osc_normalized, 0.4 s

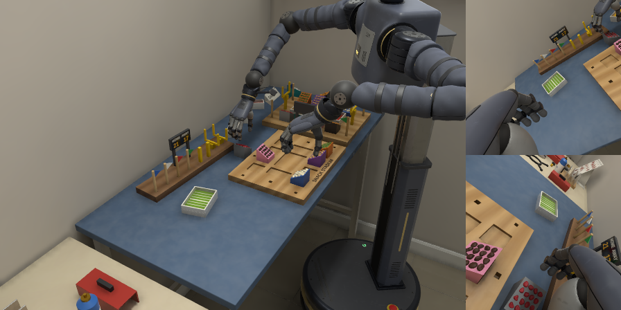R 514 -175 109, 0 0 -100, 62 79 0, 68, tips 15 5 124, 21 88 125, 4 88 125, -13 89 121, -27 91 109. L 381 330 323, 0 0 -100, -87 50 0, 62, tips 15 -9 124, 21 -85 125, 5 -85 125, -12 -85 122, -28 -88 109. Base. Camera 622 1395 976, -3 -85 -53, -100 6 -3

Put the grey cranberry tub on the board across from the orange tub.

[0.009, -0.013, -0.082, -0.006, -0.005, -0.040, -0.42, 0.000, 0.000, 0.000, 0.000, 0.000, 0.000, 0.000, 0.000, 0.000, 0.000, 0.000, 0.000, 0.000, 0.000, 0.000, 0.000, 0.000, 0.000, 0.000, 0.000, 0.000, -0.28, 0.000, 0.000, 0.000, 0.000, 0.000, 0.000, 0.000, 0.000, 0.000, 0.000, 0.000, 0.000, 0.000, 0.000, 0.000, 0.000, 0.000, 0.000]
